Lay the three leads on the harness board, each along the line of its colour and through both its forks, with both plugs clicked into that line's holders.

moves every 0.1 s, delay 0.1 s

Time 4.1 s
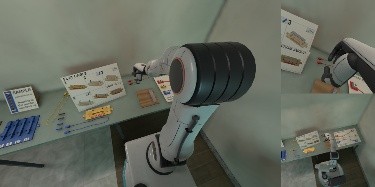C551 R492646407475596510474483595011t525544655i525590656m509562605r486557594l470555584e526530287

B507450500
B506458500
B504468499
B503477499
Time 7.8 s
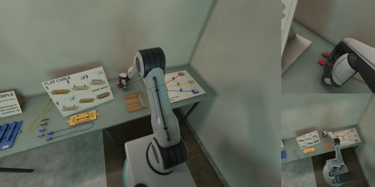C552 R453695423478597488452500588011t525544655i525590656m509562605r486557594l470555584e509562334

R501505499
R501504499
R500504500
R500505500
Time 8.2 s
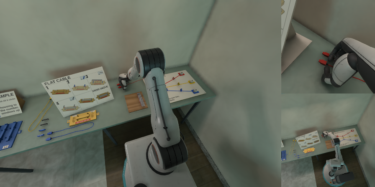C552 R453697423478597488452500588011t525544655i525590656m509562605r486557594l470555584e509563334

R500505499
R501504499
R500500499
R500500499t499500500i500500501
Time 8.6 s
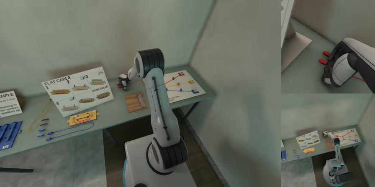C552 R453698423478597489452499588011t525544655i525590656m509562605r486557594l470555584e509564335

hold
hold
hold
hold
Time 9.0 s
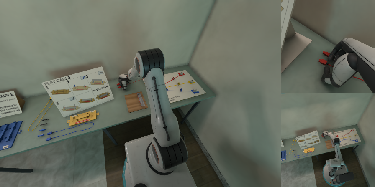C552 R453698423478597489453499588011t524544655i525590657m509562605r486557594l470555584e509564335

Rt500501500i500498500
Rt500505500i500494500
hold
Ri501494499
Rt500502500i501494499
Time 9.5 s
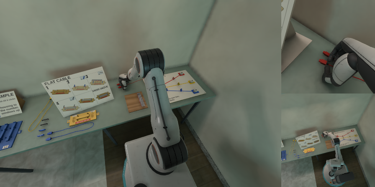C552 R453698423478597489452499588005t524548655i525586657m509562605r486557594l470555584e509564335

Rt500502500i501494500
Rt500503500i500495500
Rt500503500i500495500
Rt500504500i501494500
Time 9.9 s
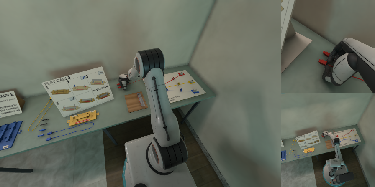C552 R453698423478597489452499588000t524550655i526580657m509562605r486557594l470555584e509564335

Rt500499500
Rt501503498i501496497
Rt501508496i501493495m500500496r500501496l500501497
Rt501511495i501492494r500500496l501500496
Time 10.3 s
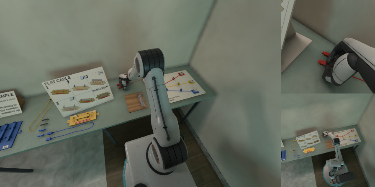C552 R453698423478597488452500588000t524550655i526578658m509562605r486557594l470555584e509564335

Rt501506497i501495497m500500495r500500496l501501496
Rt500505498m500500495r500500496l501501496
Rr500500496
Rt500506497m500500496r500501496l500501497
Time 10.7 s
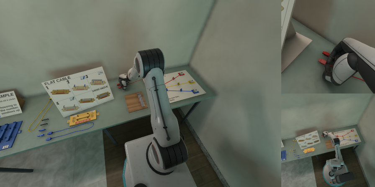C552 R453698423478597488452500588000t525552655i527575655m509562598r486557588l470557579e509564335

Ri500496499m500500496r500501496l500501497
Rt500507497m500500496r500501496l500501497
R500501499m500500496r500501496l500501497
Ri501495498m500501496l500501497
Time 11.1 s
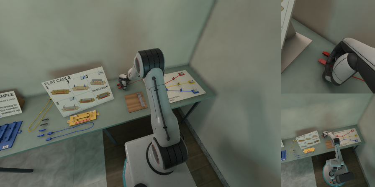C552 R453698423478597488452500588000t525552655i527575655m509562594r486558583l470558575e509564335

R501501499t500508496r499502498
Ri501494498m500502498
Rr499502499
Rm500501499r500502499
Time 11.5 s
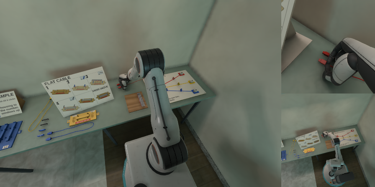C552 R453698423478597488452500588000t525552655i527575655m509564590r486559580l469559573e509564335

R500500499t500509495i501493497
R500493498
R500484498502500500500t500510495
R500472500503500501500t501506497i501496498m500500501
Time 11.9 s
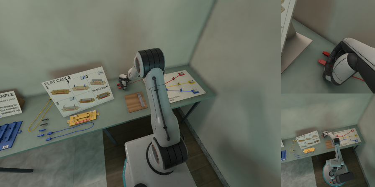C552 R453696422478597489452499588000t525554654i527574656m509564589r486561580l469559572e509562333

R500461500504503502500t500504499i500498500m500499502r500500501l501500501
R499449500504509504500i500498499m500499503r500499502l501499502
R497440500504514506500m500499504r500499503l501499503
R497436500504516507500i501497498m500499504r500499503l501499503
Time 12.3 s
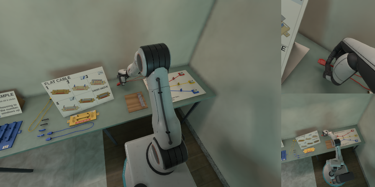C552 R453680423474596496458493591000t524554655i527574656m509563591r486560581l469559573e511554325

R497437500504516508500m500500504r500499503l501499503
R497437501504515509500m500500504r500499503
R497439500504514510500l500499502
R497439500504514511500m500500502r500499502l500500502
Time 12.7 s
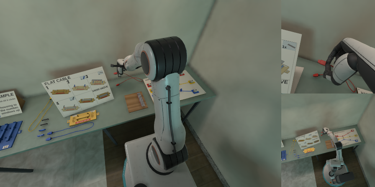C552 R450648425461591512486482597000t524555655i527575656m509562596r486559585l470557577e516540304

R497438500504515512500m500500502
R497438500504514513500
R498439499504513513500
R498439500504513514500
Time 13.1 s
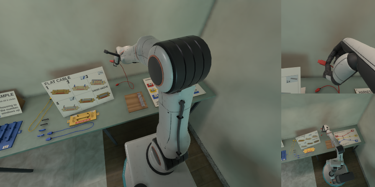C552 R449619426449582527512475596000t524555655i527575656m509562598r486558587l469557579e520535290

R498439500504513514500
R498437500504512516500
R498440499503511516500
R499439500503511517500
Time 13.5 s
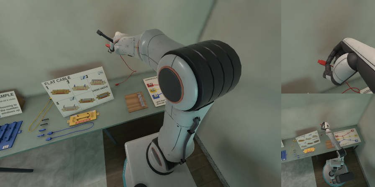C552 R447591427439567542536476590000t524555655i527575656m509562598r486558587l469557579e524533280

R499438499503510517500
R500439499502510518500
R500438499502510519500
R499438499502509519500
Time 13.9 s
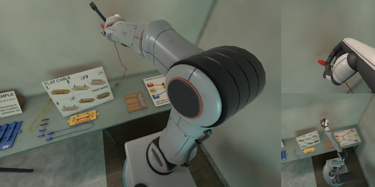C552 R446562428431547555556485582000t524555655i527575656m509562598r486558587l469557579e526532275

R499442499502508518500
R499451499502506516500
R500465500502504512500
R501483501501502506500
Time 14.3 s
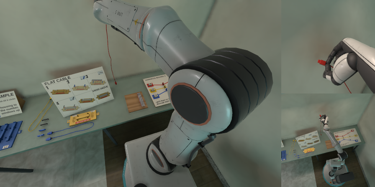C552 R446537428428528564566499575000t524555655i527575656m509562598r486558587l469557579e526532275

hold
hold
R500501499
Rm500500498r499501499l501500499
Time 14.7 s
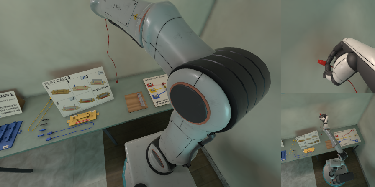C552 R446534428428525565567501574000t524555655i527575656m509562598r486558587l469557579e526532275

Rm500500497r499501498l501500498
Rm500500497r500501497
Rm500500498
hold
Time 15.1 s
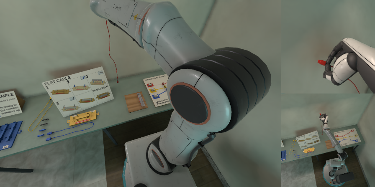C552 R446534428428525565567501574000t524555655i527575656m509562596r486559585l470557577e526532275

hold
hold
hold
hold
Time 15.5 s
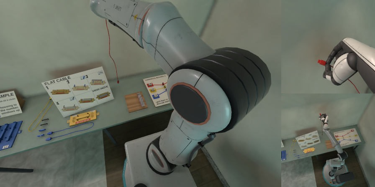C552 R446534428428525565567501574000t524555655i527575656m509562595r486559584l470557577e526532275

hold
hold
hold
hold
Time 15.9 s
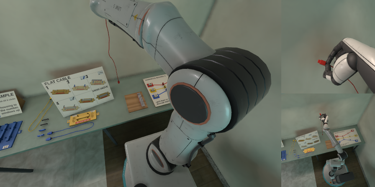C552 R446534428428525565567501574000t524555655i527575656m509562595r486559584l470557577e526532275

hold
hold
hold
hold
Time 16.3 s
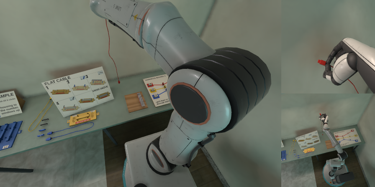C552 R446534428428525565567501574000t524555655i527575656m509562595r486559584l470557577e526532275

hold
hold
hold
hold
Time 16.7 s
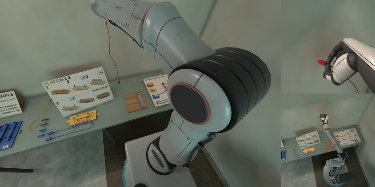C552 R446534428428525565567501574000t524555655i527575656m509562595r486559584l470557577e526532275

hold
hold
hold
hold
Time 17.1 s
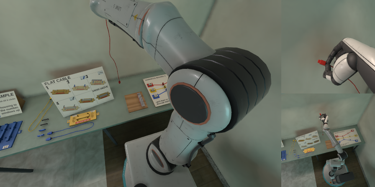C552 R446534428428525565567501574000t524555655i527575656m509562595r486559584l470557577e526532275

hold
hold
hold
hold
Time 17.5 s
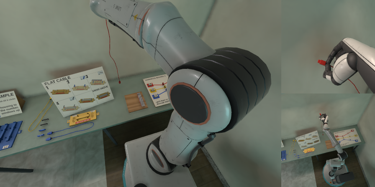C552 R446534428428525565567501574000t524555655i527575656m509562595r486559584l470557577e526532275

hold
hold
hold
R502500499
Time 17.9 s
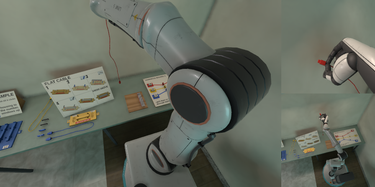C552 R446534428428525565567501574000t524555655i527575656m509562595r486559584l470557577e526532275

R504499499500501500500
R509498497501504500500
R514498495501506499500
R518498493501508499500
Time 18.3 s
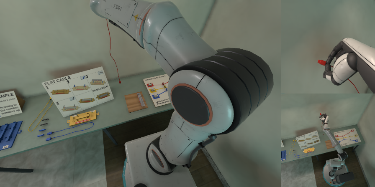C552 R447534428430525567569500572000t524555655i527575656m509562595r486559584l470557577e526532274

R522499493501509499500l500501499
R525499493501509499500
R530499491501509499500r499500500l501500500
R535500489501510499500m500500501r499500501l501499501
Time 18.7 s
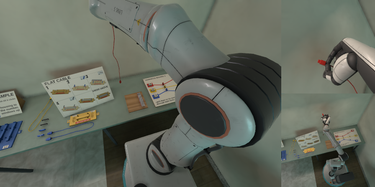C552 R457533425439525575577498563000t524555655i527575656m509562595r486559584l469558576e529532270

R538500489502511499500m500500502r500500502l501499502
R543500488503512499500
R547500486503513499500m500500502r500500502
R551500485503514498500l500500501
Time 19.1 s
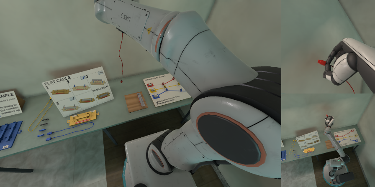C552 R477532420454522586587494548000t524555655i527575656m509562597r486559586l470557578e535533261

R554501485503514498500
R556502484504514498500
R558504483504515498500
R559505483504516497500
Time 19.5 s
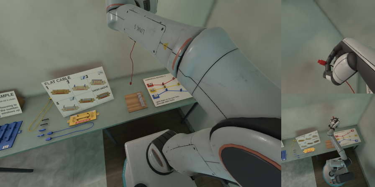C552 R498532415470518594594490532000t524555655i527575656m509562597r486559587l469557579e538534254

R558505484504517497500
R557505484504517496500
R558505484504518496500
R559505484504518496500
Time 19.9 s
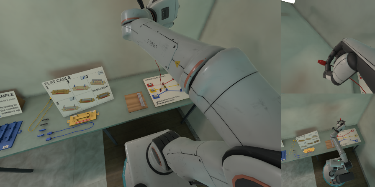C552 R524533408493513599598484509000t524555655i527575656m509562597r486559587l469557579e539536246

R557505484504518495500
R554504485504518494500
R551504486504518494500
R547505487503517493500
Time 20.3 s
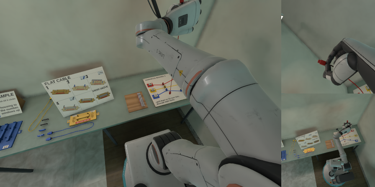C552 R553534400521505598595476481000t524555655i527575656m509562598r486559587l469557579e535536244

R543505488503516493500
R538504490503515493500
R534504492503514492500
R530504493503513491500
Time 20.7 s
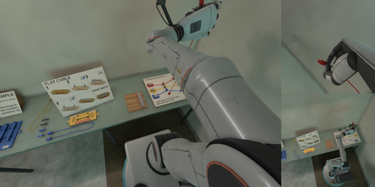C552 R570534395539498592587468462000t524555655i527575656m509562598r486559587l469557579e532535247

R527504493503511491500
R522503494502510491500
R518503496502509491500
R513503497503507491500
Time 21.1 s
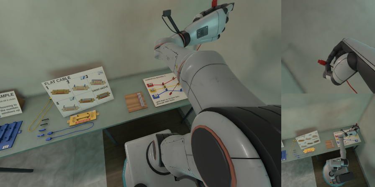C552 R582535391552488585575458448000t524555655i527575656m509562598r486559587l469557579e529534254

R510502498503505491500
R505502499501503494500
hold
R500501499m500500501
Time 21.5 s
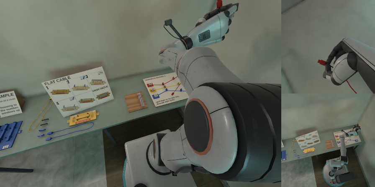C552 R586535390556479580565451442000t524555655i527575656m509562598r486559587l469557579e528533261

Rm499500500
Rm500500499r500500498l501500499
Rm500500497l501501498
Rr500500498
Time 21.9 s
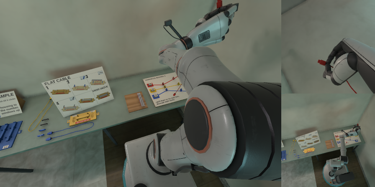C552 R587535390556479580565451442000t524555655i527575656m509562597r486559586l470557578e528533261

Rr500501498
R500504503
R498509508499500500500
R497514512497499500500
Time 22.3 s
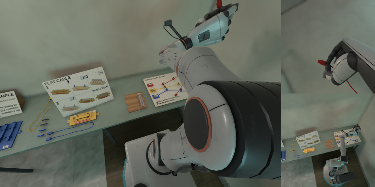C552 R587535390556479580565451442000t524555655i527575656m509562595r486559584l470558577e528533262

R498518515496499500500
R499521517495500500500
R499523519494500500500
R498526523493497498500
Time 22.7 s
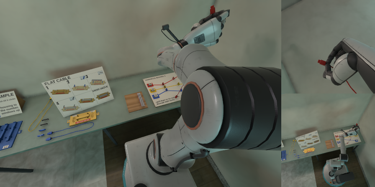C552 R586543397556484581565448445000t524555655i527575656m509562595r486560584l470558577e529532268

R497531528492493494500
R495535533490489490500m500500499l500500499
R493537537488485487500
R490539539488482487500m500500501r500499501l500499501
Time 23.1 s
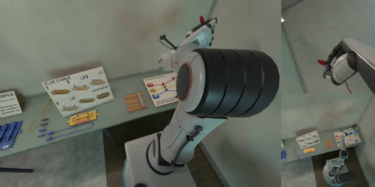C552 R584555410547490588565436458000t524555655i527575656m509562595r486560584l470558576e529533279

R489541538488481488500m500500502
R487542536487480489500r500499502l501499502
R485543532487480490500m500500502
R483546529486480491500r500500502l501500501
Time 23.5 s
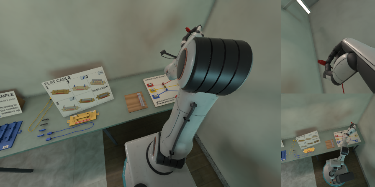C552 R576575429517502599557419492000t524555655i527575656m509562596r486558586l470557578e535536295

R482548526486479492500m500500502
R481548518486480493500l500500501
R481551510485480494500
R482552500483481494500
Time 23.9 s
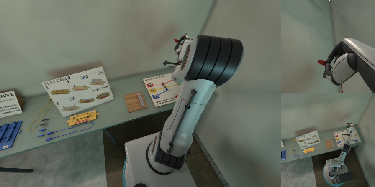C552 R568595439492519598547414521000t524555655i527575656m509562598r486558587l470557579e539539302

R483553491482482493500
R485550481483482493500
R487549473482483494500
R490548468481484493500
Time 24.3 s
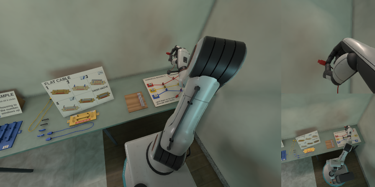C552 R559618436469543585529419552000t524555655i527575656m509562598r486558587l469557579e545541305

R492546467482484492500
R495546466482484491500
R498546466481485491500
R501545466481486490500
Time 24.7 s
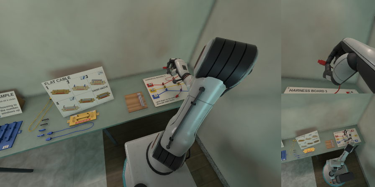C552 R554643418457569558503437577000t524555655i527575656m509562598r486558587l469557579e550541303

R504545465482485488500
R506544464482484487500
R507543465482484487500
R504544465482483486500
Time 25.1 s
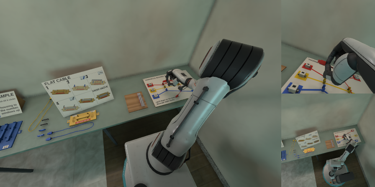C552 R555661404460586532478457588000t524555655i527575656m509562598r486558587l469557579e553542303

R500544466482481485500
R495541468483480485500
R491535473486480486500
R490530479489485490500
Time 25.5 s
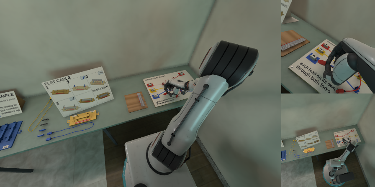C552 R556680387474597499448487584000t524555655i527575656m509562598r486558587l469557579e556545308

R492526485492492496500
R495521491495497500500
R498517496497499501500
R499511499
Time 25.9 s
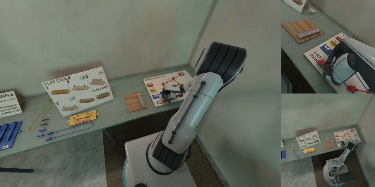C552 R553692379483597484435501576000t524555655i527575656m509562598r486558587l469557579e556549314

R500505500499500500500m500500498r499500499l501500499
R500501500m500500497r499501498l501501498
Rr500501497
Rl500501498
